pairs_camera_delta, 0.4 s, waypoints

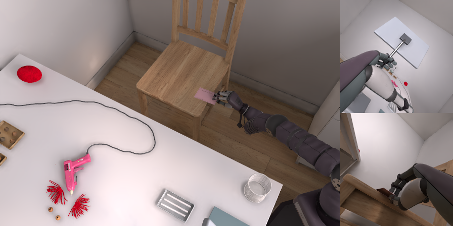R 251 -80 1732, -79 -22 57, -33 -63 -70, 0, tips 15 32 139, 23 45 140, 6 45 140, -9 32 67, -22 32 60. L 266 465 757, -34 -79 50, 91 -14 40, 114, tips 15 24 137, 21 -109 141, 4 -109 141, -13 -110 136, -28 -111 118. Camera 1921, -4 -52 -86

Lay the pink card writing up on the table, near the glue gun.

R: position x=-19 y=-45 z=-67 rotation rx=-2.2 ry=+2.0 rz=-5.0 thumb thumb_x=+0 thumb_y=+6 thumb_z=-1 index index_x=-1 index_y=-4 index_z=-1 middle middle_x=+0 middle_y=-3 middle_z=-2 ring ring_x=+0 ring_y=+1 ring_z=-5 little little_x=+0 little_y=+2 little_z=-5 | L: position x=+0 y=+0 z=+0 rotation rx=+0.1 ry=+0.0 rz=+0.0
